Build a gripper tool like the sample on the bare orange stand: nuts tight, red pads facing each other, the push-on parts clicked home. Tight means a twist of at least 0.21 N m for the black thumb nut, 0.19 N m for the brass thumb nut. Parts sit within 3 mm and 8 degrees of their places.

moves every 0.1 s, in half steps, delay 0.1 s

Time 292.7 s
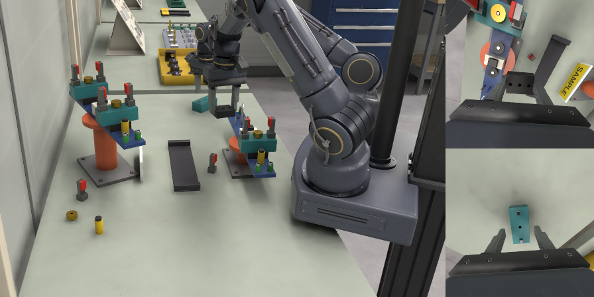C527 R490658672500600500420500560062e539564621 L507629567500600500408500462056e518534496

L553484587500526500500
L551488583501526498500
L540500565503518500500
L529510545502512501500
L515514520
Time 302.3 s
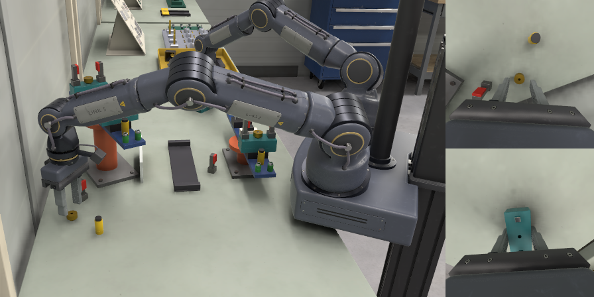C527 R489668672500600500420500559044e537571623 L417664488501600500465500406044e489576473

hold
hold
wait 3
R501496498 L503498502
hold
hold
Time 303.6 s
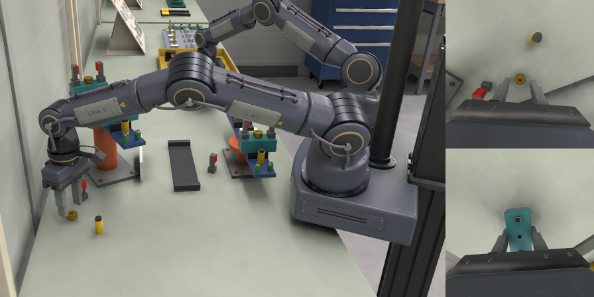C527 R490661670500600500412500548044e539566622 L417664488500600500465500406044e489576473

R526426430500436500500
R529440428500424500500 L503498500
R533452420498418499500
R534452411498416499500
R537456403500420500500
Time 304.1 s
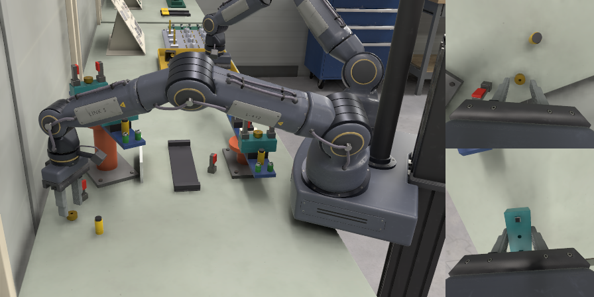C527 R498644650500600500401500483044e551544613 L417664488500600500465500406044e489576473

R539458400500424500500
R539460400498430499500
R539460397498430499500
R538464399500430500500
R538464399500430500500
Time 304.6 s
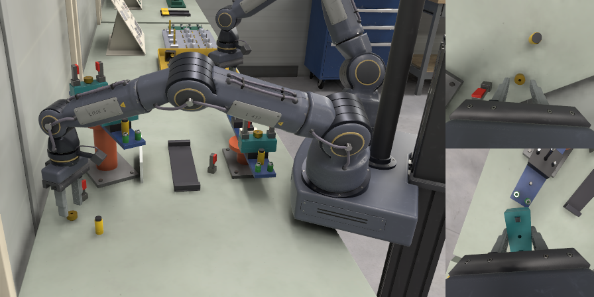C527 R508634623500600500436500424044e567529606 L417664488500600500465500406044e489576473

R538464402498430499500
R537464403498428499500
R534472414500430500500
R529480428500434500500
R523492443500450500500
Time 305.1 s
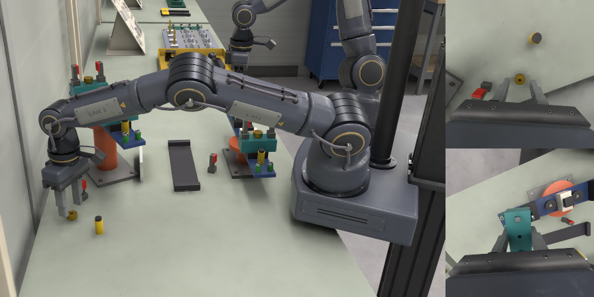C527 R518626598500600500498500400044e581523603 L417664488500600500465500406044e489576473

R516504460498472499500
R511510478498486499500
R506512492500496500500
R503508500
R502504501
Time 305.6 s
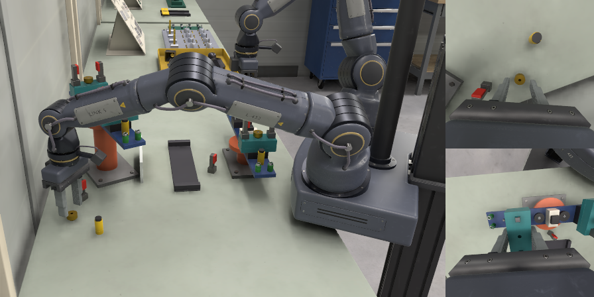C527 R520628590500600500518500402044e582522602 L417664488500600500465500406044e489576473

hold
hold
R503498500
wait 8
R502498501
R500502503
R500504503
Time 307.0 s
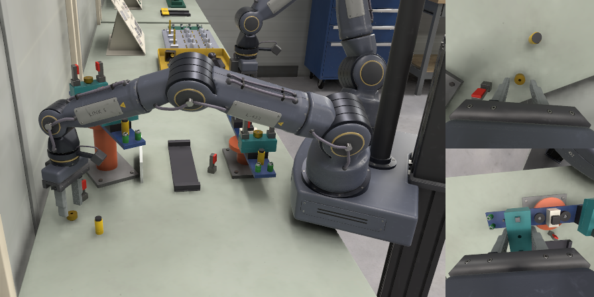C527 R520629590500600500517500402044e581522602 L417664488500600500465500406044e489576473

R502504501
R503504500
R503504500
R502502501
hold
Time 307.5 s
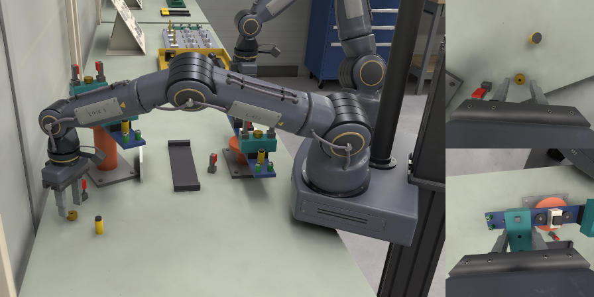C527 R520631590500600500517500402044e580523601 L417664488500600500465500406044e489576473

hold
hold
R504508501
R504518501
R503526500
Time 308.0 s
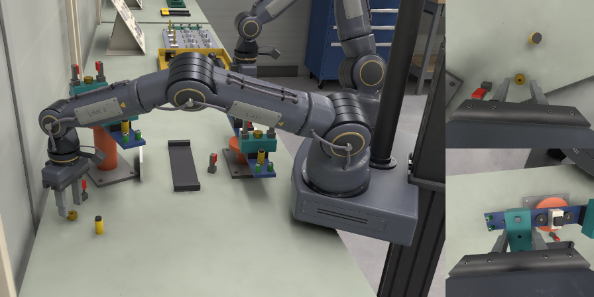C527 R520633590500600500517500402044e579523601 L417664488500600500465500406044e489576473

R503528500
R503524500
R503520500
R502516501
R502512501
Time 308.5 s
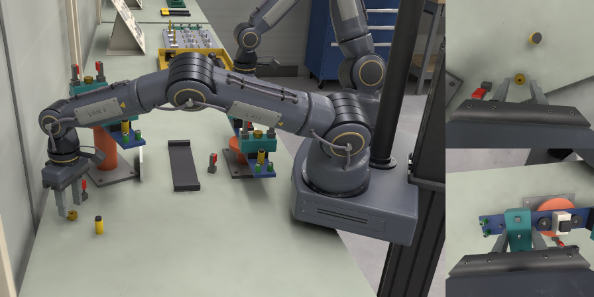C527 R520641590500600500517500401044e574525601 L417664488500600500465500406044e489576473

R502510501
R503506500
R503502500
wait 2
R502496501
hold
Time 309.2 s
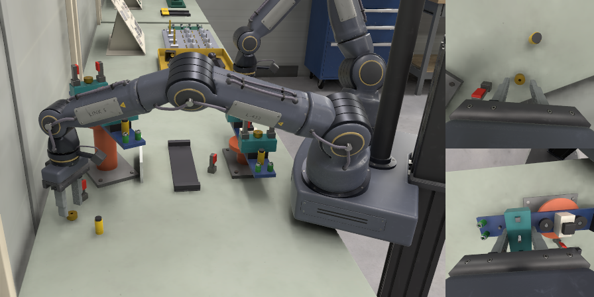C527 R520643590500600500517500402044e571526601 L417664488500600500465500406044e489576473

hold
hold
R503500500500500500510
R503500500500500500508
hold
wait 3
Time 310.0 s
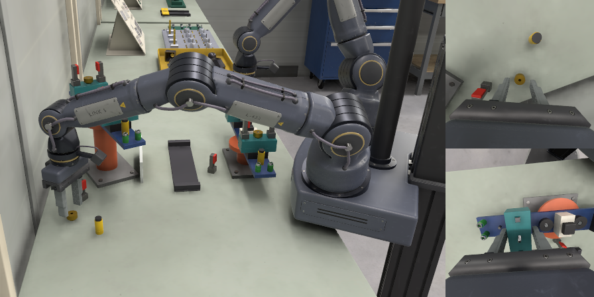C527 R520643590500600500517500401052e571526601 L417664488500600500465500406044e489576473

R503488500 L503502500
R504462501 L503516500
R505436506500496500500 L504526501
R508422520500482500500 L504522501
R515430538500472500500 L503514500500500503460
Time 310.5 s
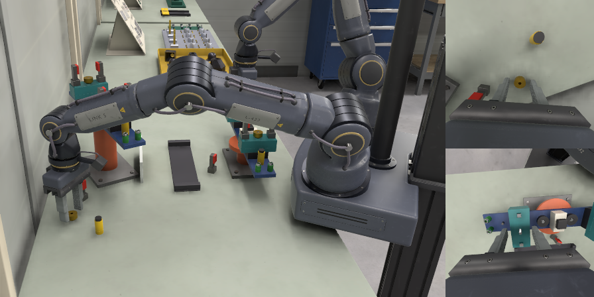C527 R520633591500600500520500402052e577524602 L417668488501600500465500406044e488578473

R523458558500466500500 L503506500499500502460
R529490573500464500484 L503500500500500500460
R533512585500464500500 L502498501500500500466
R534526593500464500500
R536534594500466500500
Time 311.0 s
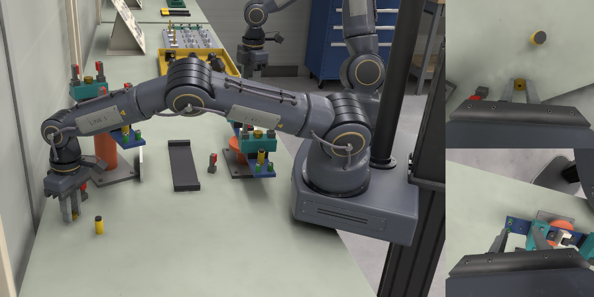C527 R527628609500600499550500414051e590523608 L418670488500600500465500406023e488579473

R536538594500468500500
R534538593503470500500
R534538590503472500500
R534536586500472500500
R529530573500476500500
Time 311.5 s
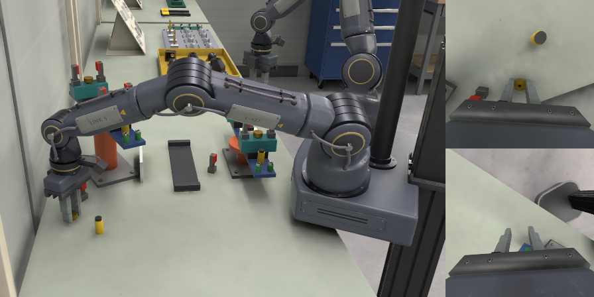C527 R536639635501600500573499432036e589526615 L418670488500600500465500406023e488579473

R522522555502482501500
R515516538502488501500
R507506517502494501500
hold
hold
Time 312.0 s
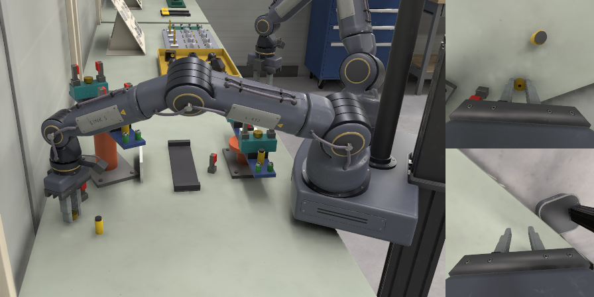C527 R539643646500600500581500441036e588528620 L418670488500600500465500406023e488579473

hold
L503466500500496500500
L504432501500492500500
L506404502500488500500
L509396504500486500500
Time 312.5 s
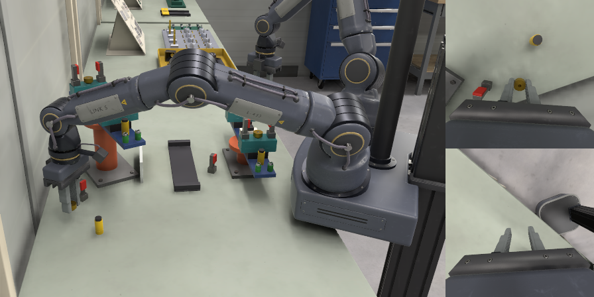C527 R539643646500600500581500441036e588528620 L418661488500600500469500405023e489574473

L514388508500482500500
L519388511500480500500
L527390514500478500500
L536398518501478498500
L547402524501478498500
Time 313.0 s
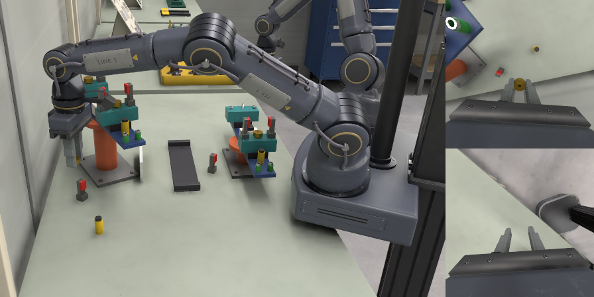C527 R539643646500600500581500441036e588528620 L423631491499600500487500401023e497558474

L560412530500480500500
L575426539500482500500
L586444544500482500500
L593466549500482500500e557448492
L598486552501482498500
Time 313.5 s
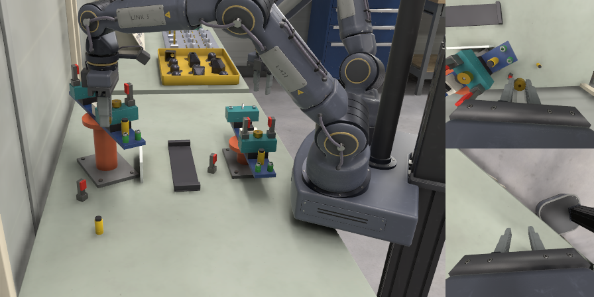C527 R539643646500600500581500441036e588528620 L441612501499600500505500400023e512539474

L598498555501484498500
L596504559501486498500
L593508562500484500500
L592508563500484500500
L587506567501486498500
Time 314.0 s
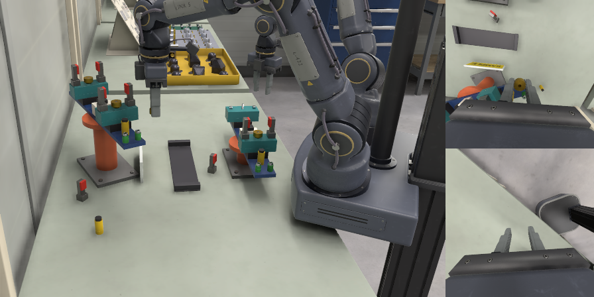C527 R539643646500600500581500441036e588528620 L467612518499600499521500402023e526529473

L584506572501484498500
L580508574500484500500
L578508580500484500500
L576506583501484498500
L570506584501486498500
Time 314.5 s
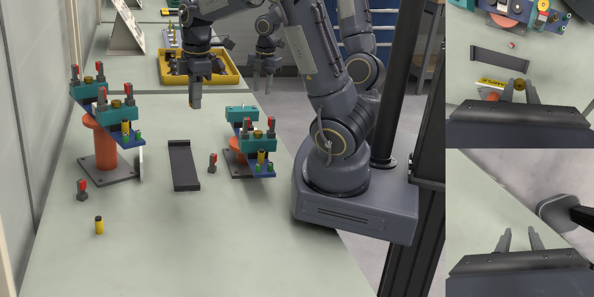C527 R539643646500600500581500441036e588528620 L489615539500600499535499406023e531526479

L565508588500486500500
L561508590502484501500
L560508592503484500500
L557508592503484500500e491514567
L557512595500482500500
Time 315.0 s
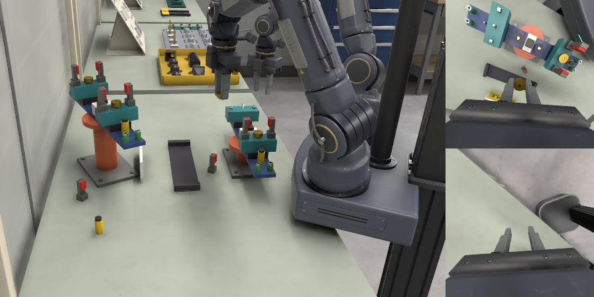C527 R539643646500600500581500441036e588528620 L505617564500600500548500412023e530526494

R501498498 L557518592500480500500
L553524584502482501500
L547530575503486500500
L533534553503490500500
L520536531502492501500
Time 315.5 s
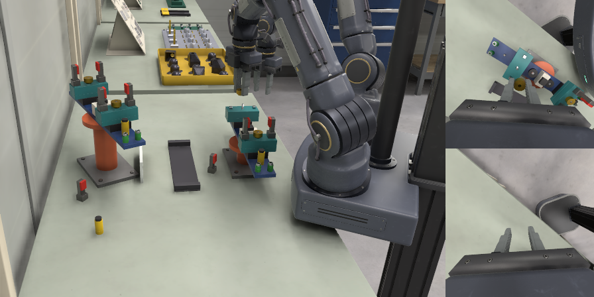C527 R539643646500600500581500441036e588528620 L519624588500600499562499421023e531532516

L508530513
L503520502
L502510497
L501504496
L500502497
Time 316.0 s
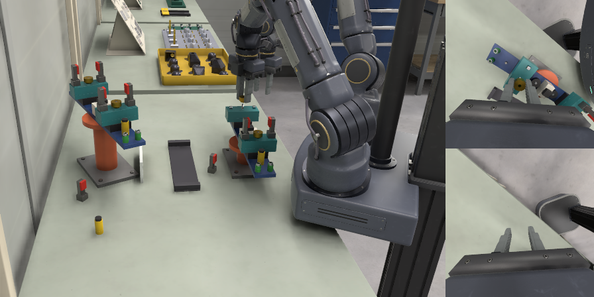C527 R539643646500600500581500441036e588528620 L521630591500600500564500423023e531535522

hold
hold
L502498497
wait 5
L499500494
hold
hold
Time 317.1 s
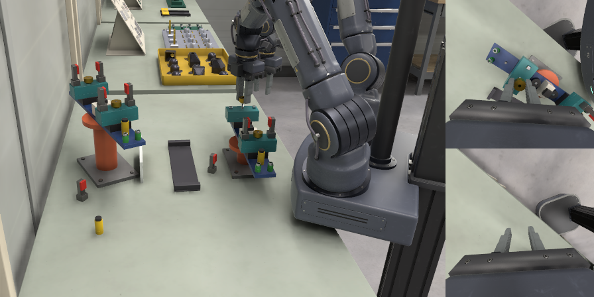C527 R539643646500600500581500441036e588528620 L520631590500600500564500423023e531535522

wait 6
L501502498
L503504500
L501508498
L502508497
hold
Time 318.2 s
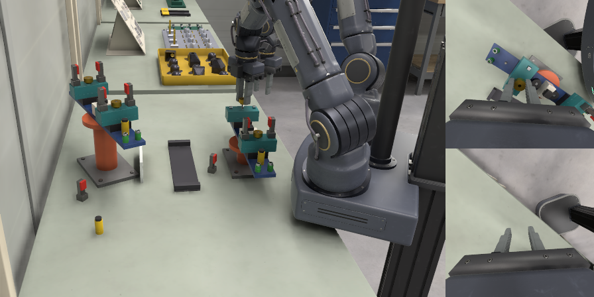C527 R539643646500600500581500441036e588528620 L521632591500600500564500423023e531535523

hold
hold
L501504498
L501510498
L500510497
L500504497500508500500
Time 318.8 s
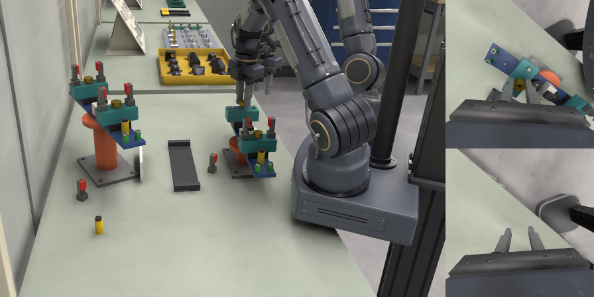C527 R539643646500600500581500441036e588528620 L521634591500600500564500423023e531536523

L502500497500546500500
L501500498500586500500e467514491
L501500498500606500500
L501500498500610500500
L501500498500610500500
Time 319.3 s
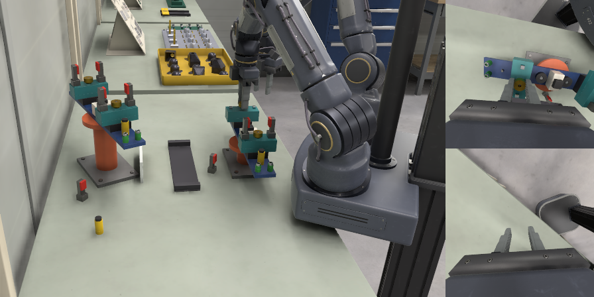C527 R539643646500600500581500441036e588528620 L521635590500600500515500401023e525538522

L501500498500610500500
L501500498500610500500e464526492
L500500500500610500500
L502500501500608500500
L502500501500610500500
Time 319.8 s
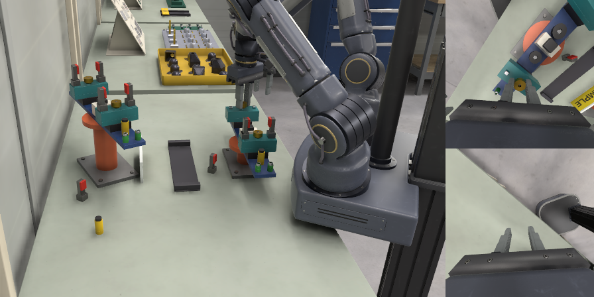C527 R539643646500600500581500441036e588529620 L521635590500600500423500437023e516544519

L502500501500610500500
L502500501500608500500e469530495
L502500501500612500500
L503500500500610500500
L504500501500610500500
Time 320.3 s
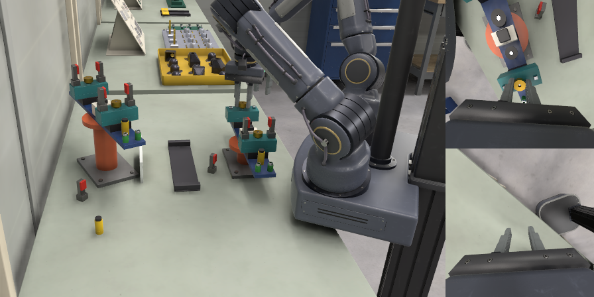C527 R539643646500600500581500441036e588529620 L520635590500600500406500534023e509550517

L504500501500612500500e474532499
L504500501500610500500
L504500501500610500500
L504500501501612498500
L506500499498610499500e478534499
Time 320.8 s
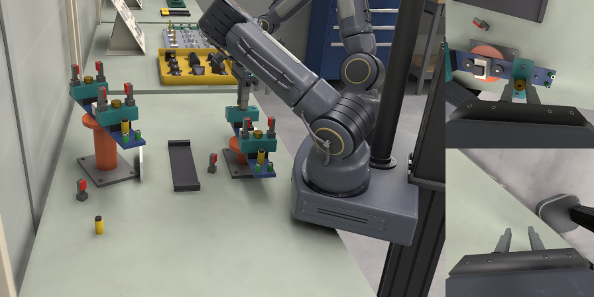C527 R539643646500600500581500441036e588528620 L520635590500600500481500598023e503557516

L504500498500610500500
L504500498498610499500
L504500498498612499500
L504500498500604500500e484530501
L504500498500562500500
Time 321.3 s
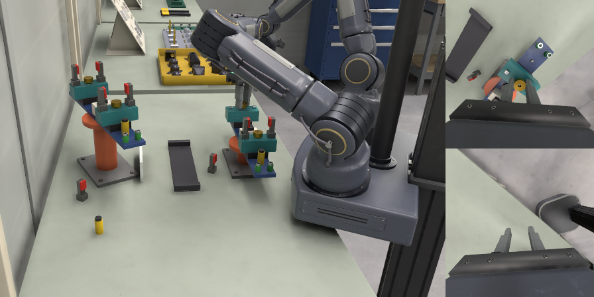C527 R539643646500600500581500441036e588528620 L520635590500600500576500565023e499564516

L504500498500524500500
hold
hold
L504500498500500500510
hold
hold
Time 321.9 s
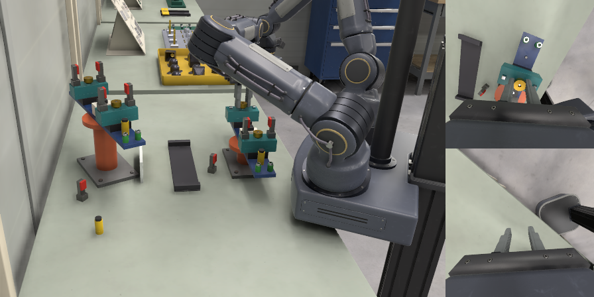C527 R539643646500600500581500441036e588528620 L520635591500600500591500541023e498567516

hold
L501500496500490500500
L500500497500450500500
L500498497500408500500
L502498497500390500500e513476499
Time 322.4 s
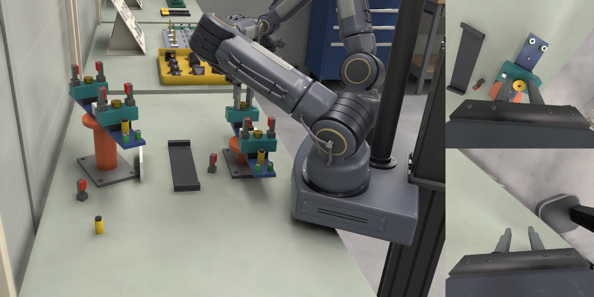C527 R539643646500600500581500441036e588528620 L520635591500600500577500563033e498566516

L502498497500386500500
L501498498500382500500
L501498498502382501500e516474502
L502498497502384501500
L501498496500386500500
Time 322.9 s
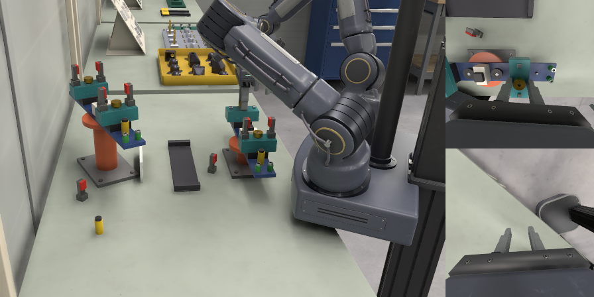C527 R539643646500600500581500441036e588528620 L521635590500600500480500598033e503558517

L501498498501386498500
L501498498500382500500e520476502
L500498497500382500500
L501498498500384500500
L502498497500384500500
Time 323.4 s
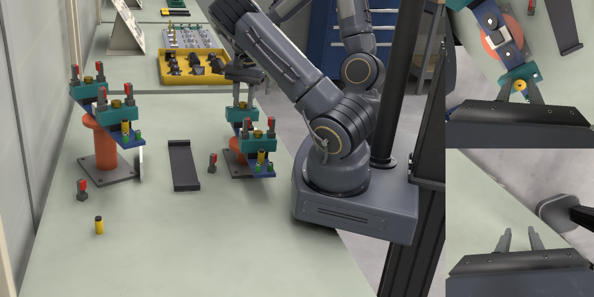C527 R539643646500600500581500441036e588528620 L520635591500600500404500527033e509551517

L502498497500386500500e524478505
L500498497500384500500
L500498497502386501500
L501498498502382501500
L502498497500384500500
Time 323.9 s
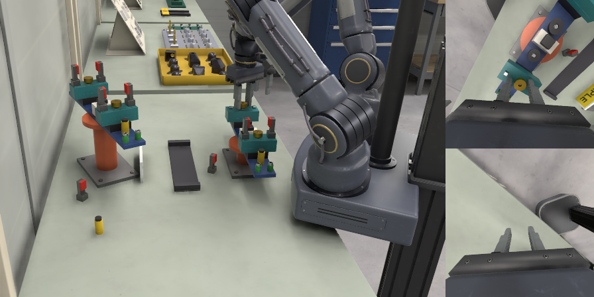C527 R539643646500600500581500441036e588528620 L521635591500600500431500428033e517544519

L501498498500386500500e526484509
L501500498500386500500
L501500496500384500500
L502498497502382501500
L502498497502384501500
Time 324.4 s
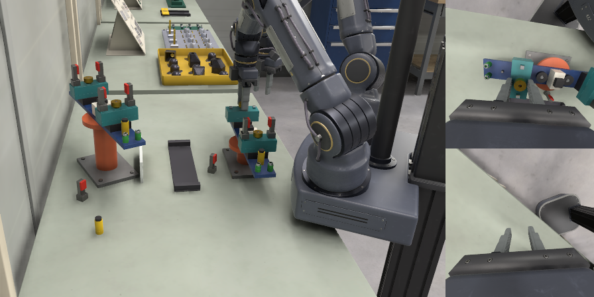C527 R539643646500600500581500441036e588528620 L520635590500600499532500405033e525538522

L501498498500394500467
L500498497500434500500e513496507
hold
hold
L502498497500500500500
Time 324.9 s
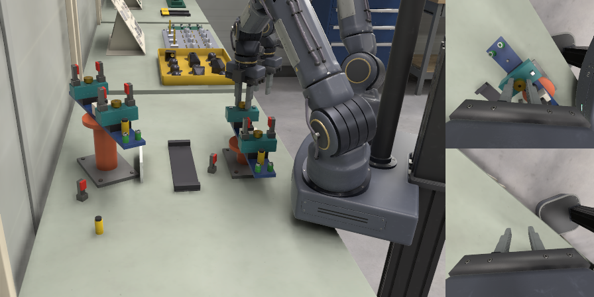C527 R539643646500600500581500441036e588528620 L521635591500600500582500442025e531536524

hold
L502498497500508500500
L502498497500548500500
L502500497500590500500
L500500497500610500500
L500498497500612500500
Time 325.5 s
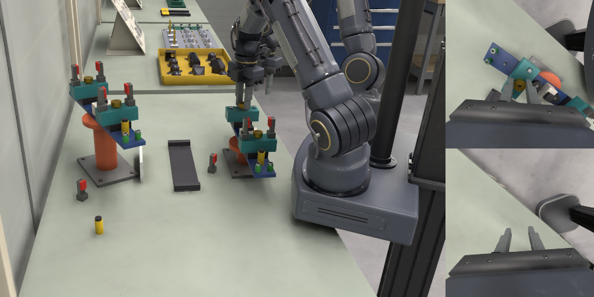C527 R539643646500600500581500441036e588528620 L521635590500600500557500418024e529537523

L500500497500616500500e459522488
L501500498500616500500
L500500500500614500500
L500500500500612500500
L500500500500614500500
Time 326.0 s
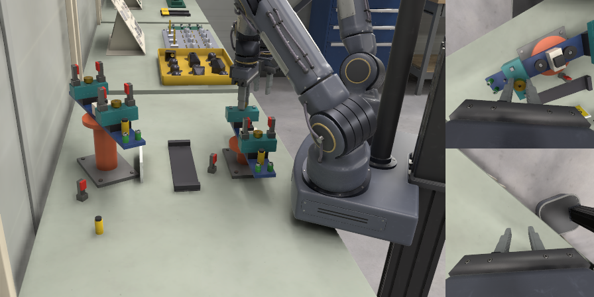C527 R539643646500600500581500441036e588528620 L521635590500600500455500411024e520541520

L500500500500612500500e466528493
L502500501500614500500
L502500501500614500500
L502500501500614500500
L502500501500614500500e471530496
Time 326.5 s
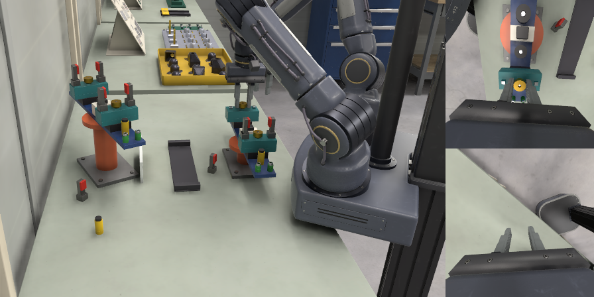C527 R539643646500600500581500441036e588528620 L520635590500600500400500497024e512548518

L503500502501612498500
L504500501501614498500
L504500501501616498500e475532497
L504500501500614500500
L504500501500614500500
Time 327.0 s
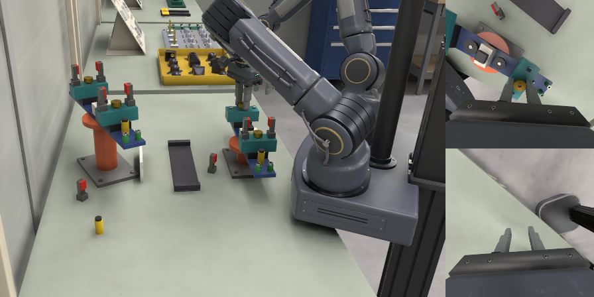C527 R539643646500600500581500441036e588528620 L520635590500600500449500586024e505555516

L506500499501614498500e478534499
L506500499501614498500
L506500499498616499500
L506500499498614499500e483532503
L504500498500606500500
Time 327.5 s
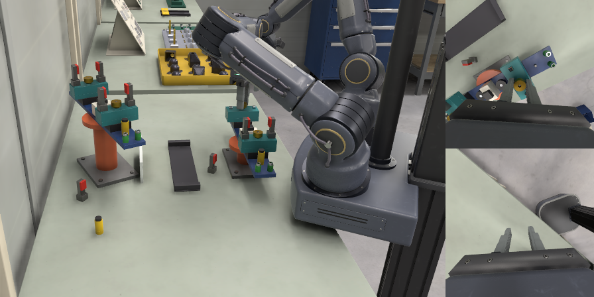C527 R539643646500600500581500441036e588529620 L520635590500600500552500586024e500562516

L504500498500566500500
hold
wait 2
L505500496500500500510
L505500496500500500509
hold
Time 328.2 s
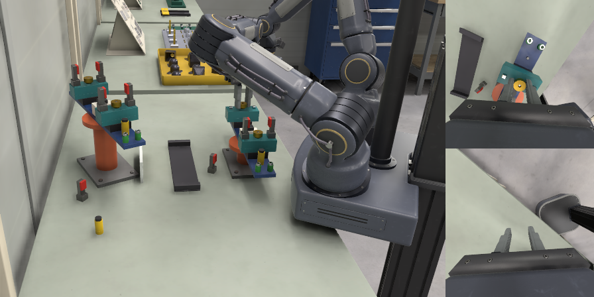C527 R539643646500600500581500441036e588528620 L520635591499600500587500549024e498566516

hold
hold
L500498497
L500498497500474500500
L500498497500428500500e506488502
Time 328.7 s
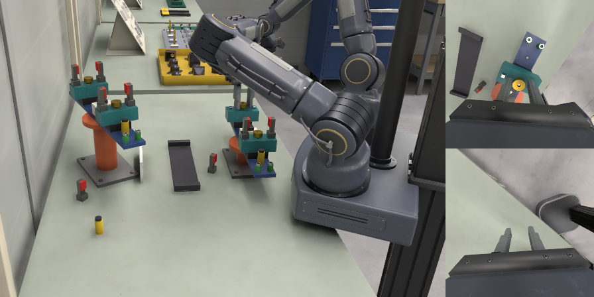C527 R539643646500600500581500441036e588528620 L521635590500600500587500549033e498566516

L501498498501396498500
L501498498501384498500
L502498497500382500500e516474502
L502498497500384500500
L501498498500386500500
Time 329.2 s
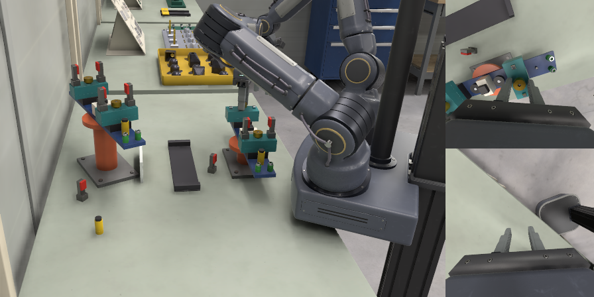C527 R539643646500600500581500441036e588528620 L521635590500600500514500599033e501560516

L500498497500384500500e519474504
L501498498500384500500
L502498497500386500500
L502498497500384500500e524474505
L501498498500386500500
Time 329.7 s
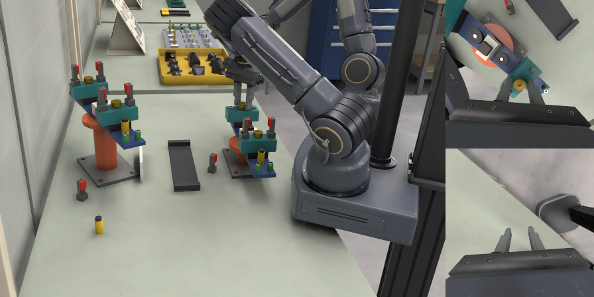C527 R539643646500600500581500441036e588528620 L521635591500600500419500559033e507552517

L500500497500386500500
L501498496500386500500e524478507
L502498497500384500500
L501498498500384500500
L501498498500386500500
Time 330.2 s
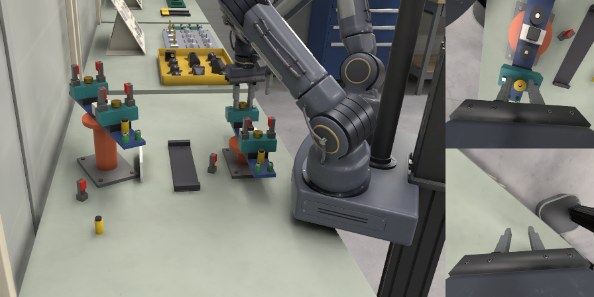C527 R539643646500600500581500441036e588528620 L521635590500600500411500455033e514545519

L501498498502384501500e527482507
L501498496502386501500
L501498496500386500500
L502498497500384500500
L501498498500386500500
